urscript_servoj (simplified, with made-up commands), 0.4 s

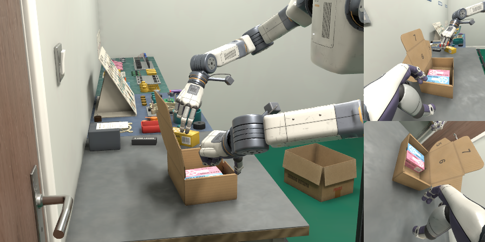R joints 34 58 -56 109 68 -43 -37, 494 -206 114, 25 -6 -97, 31 95 2, 64, tips 15 8 124, 23 87 126, 6 86 125, -10 40 66, -22 39 59. L joints 21 64 -41 97 124 -49 -47, 447 236 153, -21 -51 -84, -66 71 -26, 57, tips 14 -11 124, 23 -82 126, 6 -83 125, -10 -40 67, -21 -39 60. Torso joints 810. Base. Camera 644 1303 582, -8 -95 -28, -100 9 -2
right: servoj([0.5875, 1.0134, -0.9851, 1.8969, 1.1887, -0.7475, -0.6453])
right: rq_move(86)
right: set_thumb([0.015, 0.008, 0.124])
right: set_index([0.023, 0.087, 0.126])
right: set_middle([0.006, 0.086, 0.125])
right: set_ring([-0.010, 0.040, 0.066])
right: set_little([-0.022, 0.039, 0.059])
left: servoj([0.3593, 1.1182, -0.7157, 1.6938, 2.1656, -0.8625, -0.8274])
left: rq_move(104)
left: set_thumb([0.014, -0.011, 0.124])
left: set_index([0.023, -0.082, 0.126])
left: set_middle([0.006, -0.083, 0.125])
left: set_ring([-0.010, -0.040, 0.067])
left: set_little([-0.021, -0.039, 0.060])
set_torso([0.810])
set_base([0.000, 0.000, 0.0000])

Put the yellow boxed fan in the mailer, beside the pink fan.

right: servoj([0.4562, 1.2160, -0.9077, 1.8362, 1.1723, -0.5852, -0.4761])
right: rq_move(51)
right: set_thumb([0.015, 0.001, 0.124])
right: set_index([0.023, 0.093, 0.126])
right: set_middle([0.006, 0.093, 0.125])
right: set_little([-0.021, 0.040, 0.060])
left: servoj([0.3604, 1.1180, -0.7165, 1.6936, 2.1642, -0.8629, -0.8262])
left: rq_move(103)
left: set_thumb([0.014, -0.010, 0.124])
left: set_index([0.023, -0.083, 0.126])
set_base([0.000, 0.000, -0.0001])
